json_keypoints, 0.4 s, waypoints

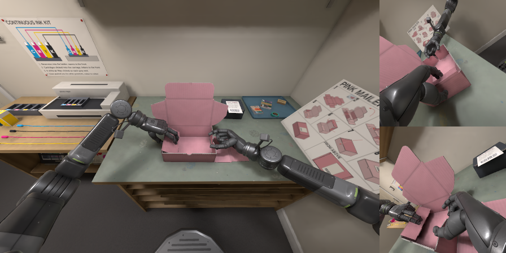R 486 -105 77, 3 98 -21, 100 -3 0, 35, tips 16 12 124, 15 80 125, 6 44 74, -10 40 66, -21 39 59. L 490 108 54, 0 -18 -98, 2 98 -18, 46, tips 15 -39 123, 21 -99 125, 5 -100 125, -9 -38 59, -21 -38 54. Base. Head -1 38. Camera 130 0 509, 71 -1 -70, -1 -100 0
{"right": {"points": [482.3, -222.1, 101.8, 458.3, -103.9, 77.1, 512.8, -105.4, 77.3], "thumb": [15.8, 12.4, 124.1], "index": [15.1, 80.4, 124.9], "middle": [6.3, 43.5, 74.0], "ring": [-9.7, 39.9, 65.9], "little": [-20.9, 39.4, 59.3]}, "left": {"points": [490.2, 129.7, 172.0, 490.6, 140.6, 48.1, 489.3, 76.0, 59.8], "thumb": [14.8, -38.9, 123.1], "index": [20.5, -99.2, 124.8], "middle": [4.6, -99.8, 125.3], "ring": [-9.5, -38.0, 58.6], "little": [-21.0, -37.6, 54.0]}, "base": [0.0, 0.0, 0.000], "head": [-0.014, 0.667]}

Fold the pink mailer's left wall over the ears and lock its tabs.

{"right": {"points": [481.0, -215.7, 88.1, 452.3, -97.6, 63.6, 515.0, -99.2, 62.8], "thumb": [1.6, 7.5, 122.3], "index": [10.1, 87.4, 124.9], "middle": [6.3, 43.5, 74.1], "ring": [-9.7, 39.8, 65.8], "little": [-20.6, 39.4, 59.3]}, "left": {"points": [491.6, 114.0, 167.5, 491.5, 131.4, 46.0, 490.5, 80.2, 49.5], "thumb": [17.3, -41.3, 121.8], "index": [21.5, -96.4, 126.9], "middle": [3.3, -99.3, 125.0], "ring": [-10.5, -37.0, 59.1], "little": [-20.4, -37.5, 54.1]}, "base": [0.1, 0.0, 0.000], "head": [-0.016, 0.667]}
